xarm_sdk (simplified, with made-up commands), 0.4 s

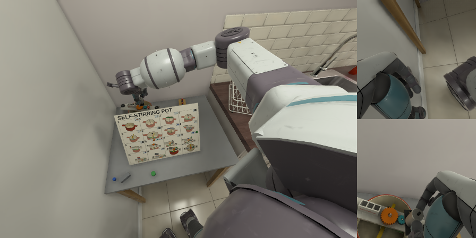R 717 -202 995, 8 4 -100, 64 -77 2, 10, tips 24 36 133, 27 77 135, 9 56 79. L 80 221 561, -45 -1 -89, -89 0 45, 30, tips 21 -33 153, 30 -83 154, 6 -83 155. Base. Head -36 51. Camera 104 -44 1532, 51 -37 -78, -59 -81 0
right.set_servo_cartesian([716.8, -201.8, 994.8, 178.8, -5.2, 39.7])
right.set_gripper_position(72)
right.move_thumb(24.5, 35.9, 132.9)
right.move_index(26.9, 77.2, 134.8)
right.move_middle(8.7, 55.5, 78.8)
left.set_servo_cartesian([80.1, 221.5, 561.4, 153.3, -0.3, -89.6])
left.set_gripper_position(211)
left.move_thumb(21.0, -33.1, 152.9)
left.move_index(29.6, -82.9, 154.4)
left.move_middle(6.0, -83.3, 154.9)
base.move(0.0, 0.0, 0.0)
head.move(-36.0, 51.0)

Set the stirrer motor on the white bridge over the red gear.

right.set_servo_cartesian([728.8, -234.6, 974.7, 178.6, -4.9, 24.8])
right.set_gripper_position(0)
right.move_thumb(25.5, 45.1, 129.7)
right.move_index(28.3, 68.1, 130.9)
right.move_middle(8.7, 55.6, 78.8)
left.set_servo_cartesian([80.3, 221.3, 561.6, 153.3, -0.3, -89.6])
left.set_gripper_position(213)
left.move_thumb(21.0, -32.9, 153.0)
left.move_index(29.6, -83.6, 154.6)
left.move_middle(6.0, -83.1, 155.3)
base.move(0.0, -0.1, 0.0)
